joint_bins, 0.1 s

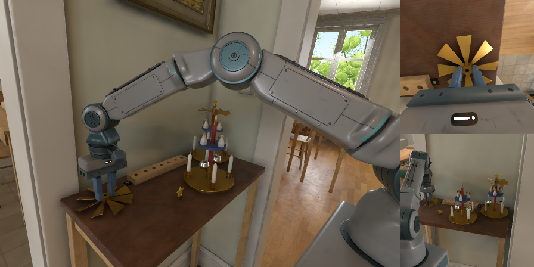R joints -24 60 13 63 -13 58 28, 630 338 26, 0 0 -100, -17 99 0, 25. Torso joints 537. Base. Camera 103 500 369, 69 -67 -27, -67 -73 9

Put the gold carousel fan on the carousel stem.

128 125 127 128 129 130 132 0 128 128 128 128
